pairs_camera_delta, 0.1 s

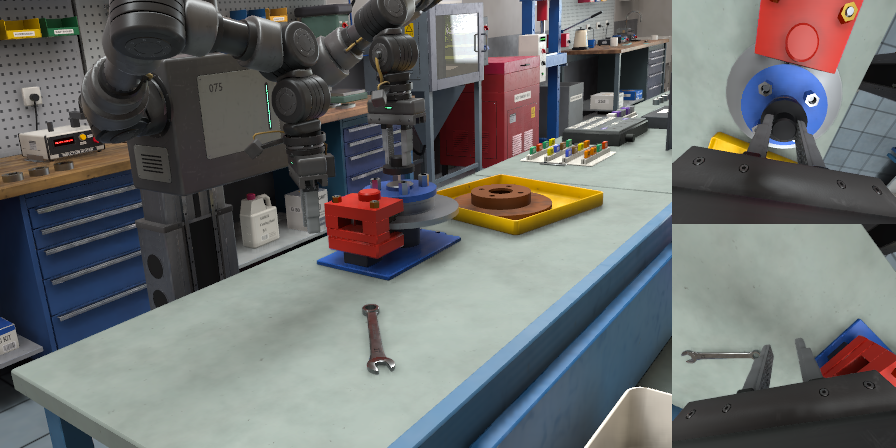R -42 -3 1133, 7 96 29, -22 -27 94, 32. L 127 -133 1359, 7 96 29, -77 -13 63, 31. Base. Camera 459, -7 -96 -29

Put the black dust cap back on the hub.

R: position x=+0 y=+0 z=+0 rotation rx=-0.1 ry=+0.0 rz=+0.0 | L: position x=+1 y=+7 z=+2 grip=-9 | base forward=+0 left=+0 turn_left=+0.0
